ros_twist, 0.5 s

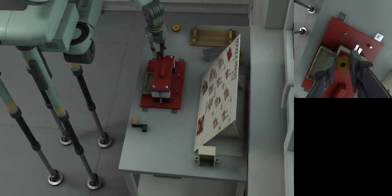R 546 95 142, 0 0 -100, 89 45 0, 24. Base. Camera 840 -1179 1560, -17 57 -80, 98 15 -11

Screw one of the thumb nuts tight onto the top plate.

twist: {linear: {x: 0.000, y: 0.000, z: -0.014}, angular: {x: 0.00, y: 0.00, z: -0.17}}
gripper: {position: 0.016}
cmd_vel: {linear: {x: 0.000, y: 0.000}, angular: {z: 0.000}}
